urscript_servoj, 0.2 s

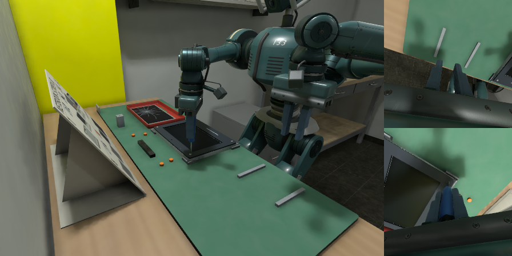R joints 86 -15 -78 46 -102 97 102, 505 123 107, 0 0 -100, 66 75 0, 17. L joints 121 77 -108 115 -79 98 -130, 373 360 182, 0 0 -100, 21 -98 0, 22. Torso joints 388. Base. Camera 793 647 392, -44 -80 -41, -88 48 2
servoj([1.4923, -0.2702, -1.3572, 0.8077, -1.7849, 1.6875, 1.7756]) # right
rq_move(215) # right
servoj([2.1088, 1.3444, -1.8819, 2.0109, -1.3728, 1.7162, -2.2641]) # left
rq_move(205) # left
set_torso([0.388])
set_base([0.000, 0.000, 0.0000])

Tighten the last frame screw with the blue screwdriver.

servoj([1.4774, -0.2741, -1.3484, 0.7954, -1.8056, 1.6823, 2.2268]) # right
rq_move(254) # right
servoj([2.1075, 1.3414, -1.8827, 2.0066, -1.3727, 1.7155, -2.2657]) # left
set_base([0.000, 0.000, -0.0002])
